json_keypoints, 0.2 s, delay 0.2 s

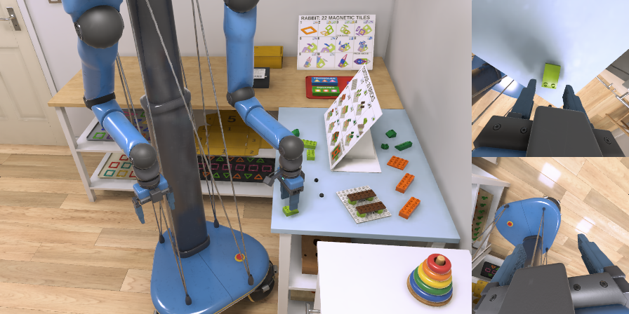R 180 -212 863, 0 0 -100, 0 -100 0, 94. L 358 191 817, 0 0 -100, 98 -20 0, 50. Base. Camera 1100 -466 1756, -68 42 -60, 55 83 -5
{"right": {"points": [180.1, -212.1, 983.1, 180.0, -155.1, 863.1, 180.0, -269.1, 863.1]}, "left": {"points": [357.5, 190.6, 937.2, 391.7, 183.8, 817.2, 323.4, 197.8, 817.2]}, "base": [0.0, 0.0, 0.000]}

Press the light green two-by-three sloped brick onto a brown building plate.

{"right": {"points": [179.9, -212.4, 983.2, 179.9, -155.4, 863.2, 179.9, -269.4, 863.2]}, "left": {"points": [358.1, 190.8, 923.1, 392.7, 183.3, 803.3, 324.5, 197.4, 803.0]}}
